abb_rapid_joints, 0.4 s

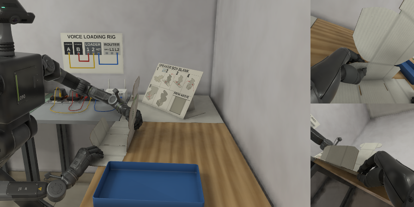R joints 0 23 -23 92 -30 51 53, 386 -37 2, 46 85 -25, 11 22 97, 0, tips 16 41 124, 21 53 125, 5 53 124, -13 53 121, -27 49 109. L joints 22 58 -38 104 98 -15 28, 497 184 56, 15 -89 -42, -99 -12 -8, 0, tips 18 -48 120, 23 -59 125, 5 -57 125, -12 -56 121, -27 -57 109. Torso joints 271. Base. Camera 769 -998 555, -13 94 -31, 99 14 0
T_ROB_R: MoveAbsJ [-0.5,22.5,-23.4,92.0,-29.8,50.6,53.3], vmax, fine, tool0;
T_ROB_R: g_MoveTo 0.0;
T_ROB_R: Set_thumb [16.0,41.2,123.7];
T_ROB_R: Set_index [21.0,52.8,125.3];
T_ROB_R: Set_middle [4.7,53.0,124.4];
T_ROB_R: Set_ring [-12.5,52.7,120.8];
T_ROB_R: Set_little [-26.9,49.1,109.1];
T_ROB_L: MoveAbsJ [22.4,57.7,-38.0,104.0,97.6,-14.8,27.5], vmax, fine, tool0;
T_ROB_L: g_MoveTo 0.0;
T_ROB_L: Set_thumb [18.0,-47.9,119.9];
T_ROB_L: Set_index [23.2,-58.8,125.0];
T_ROB_L: Set_middle [4.7,-57.4,124.7];
T_ROB_L: Set_ring [-12.4,-55.8,121.4];
T_ROB_L: Set_little [-27.2,-56.5,109.3];
Set_torso [271.4];
Set_base [0.0,0.0,0.0];

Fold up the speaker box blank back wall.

T_ROB_R: MoveAbsJ [-0.2,22.4,-23.7,91.9,-29.9,50.0,53.8], vmax, fine, tool0;
T_ROB_R: Set_thumb [16.3,67.7,110.3];
T_ROB_R: Set_index [19.0,35.0,116.6];
T_ROB_R: Set_middle [5.0,43.1,119.3];
T_ROB_R: Set_ring [-12.4,51.8,120.5];
T_ROB_R: Set_little [-27.3,48.6,108.5];
T_ROB_L: MoveAbsJ [5.9,45.4,-19.0,104.7,107.3,-17.4,-5.7], vmax, fine, tool0;
T_ROB_L: Set_thumb [16.5,-61.8,113.0];
T_ROB_L: Set_index [20.3,-40.2,116.9];
T_ROB_L: Set_middle [4.8,-51.0,121.8];
T_ROB_L: Set_ring [-11.7,-51.5,119.4];
T_ROB_L: Set_little [-27.2,-56.4,109.3];
